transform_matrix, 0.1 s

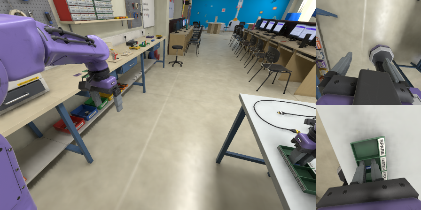R 579 -387 20, 0 0 -100, 9 -100 0, 19. L 459 365 183, 0 0 -100, 0 -100 0, 94. Base. Camera 132 30 488, 76 28 -58, 34 -94 0
right matrix: 0.996 0.093 0.001 0.579 0.093 -0.996 -0.003 -0.387 0.000 0.003 -1.000 0.020; gripper: 0.019
left matrix: 1.000 0.000 0.001 0.459 0.000 -1.000 0.000 0.365 0.001 0.000 -1.000 0.183; gripper: 0.094
base: 0.000 0.000 0.000

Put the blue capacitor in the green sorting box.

right matrix: 0.996 0.093 0.000 0.579 0.093 -0.996 -0.003 -0.387 0.000 0.003 -1.000 0.019; gripper: 0.034
left matrix: 1.000 0.000 0.001 0.460 0.000 -1.000 0.000 0.365 0.001 0.000 -1.000 0.183
